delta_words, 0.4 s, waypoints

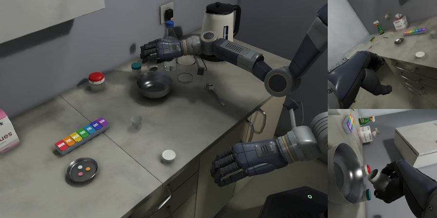R -65 601 1005, -72 58 37, -68 -50 -54, 41, tips 16 19 124, 22 74 125, 4 75 125, -12 76 122, -28 88 110. L 151 579 452, -35 93 13, 93 33 14, 65, tips 15 -7 125, 21 -86 126, 3 -87 126, -12 -87 122, -28 -89 109. Camera 1475, -1 64 76, 100 2 0

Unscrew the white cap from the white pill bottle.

R left 5 near 2 tipaway 4 cw 2 tipright 12 close 15t503544483i499475493m500485495r501494499l500501500 L right 0 open 1t501500500i500500500m500499500r500500500l500500500
